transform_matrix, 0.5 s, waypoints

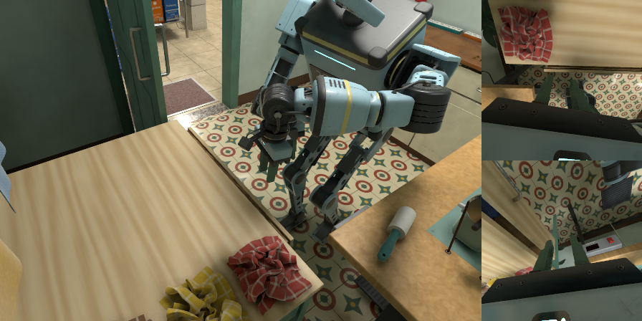R 399 63 259, 10 29 -95, -96 29 -1, 33. L 609 174 395, 3 0 -100, -26 -96 0, 33. Base. Camera 1048 577 974, -48 -56 -68, -78 62 4
right matrix: -0.268 -0.958 0.100 0.399 -0.912 0.286 0.295 0.063 -0.311 -0.012 -0.950 0.259; gripper: 0.033
left matrix: 0.965 -0.262 0.028 0.609 -0.262 -0.965 -0.003 0.174 0.028 -0.004 -1.000 0.395; gripper: 0.033
base: 0.000 0.000 0.000

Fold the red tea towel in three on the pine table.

right matrix: -0.268 -0.958 0.099 0.399 -0.912 0.286 0.294 0.063 -0.310 -0.011 -0.951 0.258
left matrix: 0.965 -0.262 0.026 0.610 -0.262 -0.965 -0.004 0.174 0.026 -0.003 -1.000 0.394
base: 0.139 0.039 0.073
